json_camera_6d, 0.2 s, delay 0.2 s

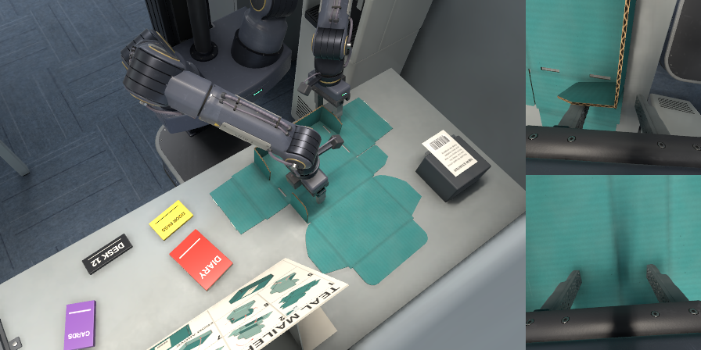R 113 25 1028, 16 36 92, 60 70 -38, 88. L 179 -170 1122, 11 60 79, -60 -60 53, 59. Base. Camera 1689, 1 -48 -88
{"right": {"position": [0.113, 0.025, 1.028], "rotation": [0.785, -0.610, 0.105, 0.598, 0.704, -0.383], "gripper": 0.088}, "left": {"position": [0.179, -0.170, 1.122], "rotation": [-0.796, 0.530, -0.293, -0.596, -0.600, 0.533], "gripper": 0.059}, "base": [0.000, 0.000, 0.000]}

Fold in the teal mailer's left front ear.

{"right": {"position": [0.112, 0.029, 1.036], "rotation": [0.785, -0.610, 0.104, 0.598, 0.704, -0.383], "gripper": 0.088}, "left": {"position": [0.128, -0.149, 1.104], "rotation": [-0.796, 0.528, -0.295, -0.605, -0.702, 0.377], "gripper": 0.060}, "base": [0.000, 0.000, 0.000]}
